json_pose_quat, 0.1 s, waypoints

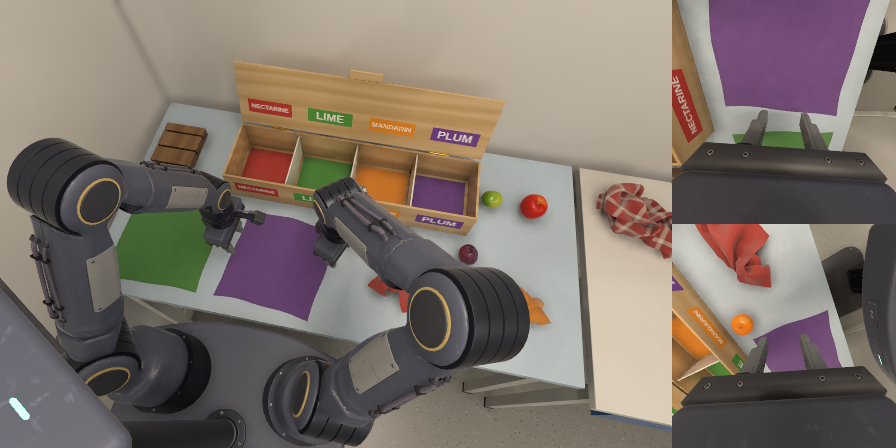R 353 -155 201, 0 0 -100, -92 39 0, 46. L 379 108 99, -1 0 -100, -100 8 1, 46. Base. Camera 40 -208 1003, 42 8 -90, 18 -98 0
{"right": {"position": [0.353, -0.155, 0.201], "rotation": [0.001, -0.551, 0.834, -0.002], "gripper": 0.046}, "left": {"position": [0.379, 0.108, 0.099], "rotation": [0.002, 0.678, -0.735, -0.002], "gripper": 0.046}, "base": [0.000, 0.000, 0.000]}

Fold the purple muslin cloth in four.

{"right": {"position": [0.363, -0.095, 0.135], "rotation": [0.001, -0.633, 0.774, 0.001]}, "left": {"position": [0.380, 0.108, 0.069], "rotation": [0.001, 0.673, -0.739, 0.000]}}
